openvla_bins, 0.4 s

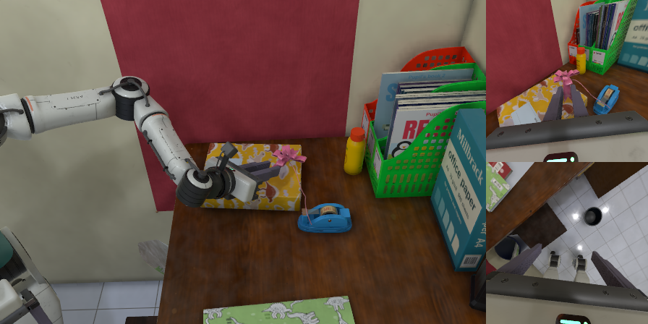R -377 336 756, 6 73 68, -71 51 -49, 128. L 66 17 1121, 64 -14 76, 73 42 -54, 20. Camera 920, -6 -73 -68

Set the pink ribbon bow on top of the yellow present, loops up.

128 128 128 128 128 128 255 105 134 176 128 113 115 37
